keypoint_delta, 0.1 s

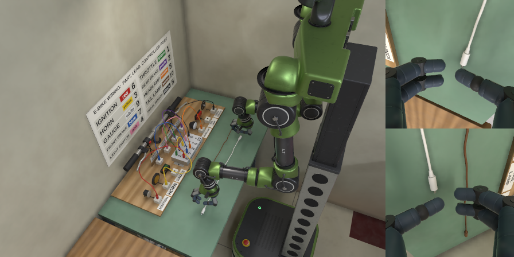R 170 1343 1263, -24 92 32, -83 -36 43, 13, tips 0 -16 129, 12 14 131, -12 14 131. L -54 1339 802, -36 93 -2, 88 33 -34, 13, tips 0 15 130, 12 -14 130, -12 -15 131. Base. Camera 1390, -5 72 70, 100 7 0

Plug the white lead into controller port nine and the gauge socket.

R497514494513496514517503505t500499501i500500500m500500500 L499518499499497477509505481t500500500i500500500m500500500 B500500500
